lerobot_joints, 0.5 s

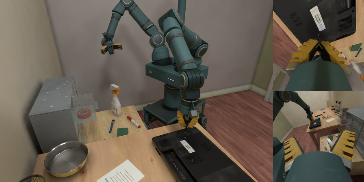R joints 33 20 6 125 69 74 38, 460 -194 1017, 32 94 -7, 93 -33 -14, 87. L joints -8 58 -69 86 46 56 154, 530 488 836, 0 0 -100, 61 -79 -1, 0. Torso joints 28. Camera 1029 819 1275, -54 -72 -45, -79 61 -4
{"right_j1.pos": 33.5, "right_j2.pos": 20.3, "right_j3.pos": 5.5, "right_j4.pos": 124.8, "right_j5.pos": 69.0, "right_j6.pos": 74.3, "right_j7.pos": 37.6, "right_grip.pos": 100, "left_j1.pos": -7.5, "left_j2.pos": 57.6, "left_j3.pos": -68.7, "left_j4.pos": 86.4, "left_j5.pos": 45.5, "left_j6.pos": 55.7, "left_j7.pos": 153.9, "left_grip.pos": 0, "t1.pos": 28.0}

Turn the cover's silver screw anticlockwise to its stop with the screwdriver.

{"right_j1.pos": 33.5, "right_j2.pos": 20.3, "right_j3.pos": 5.6, "right_j4.pos": 124.8, "right_j5.pos": 69.0, "right_j6.pos": 74.2, "right_j7.pos": 37.6, "right_grip.pos": 100, "left_j1.pos": -3.4, "left_j2.pos": 51.7, "left_j3.pos": -58.8, "left_j4.pos": 85.7, "left_j5.pos": 34.5, "left_j6.pos": 51.7, "left_j7.pos": 113.9, "left_grip.pos": 0, "t1.pos": 28.1}
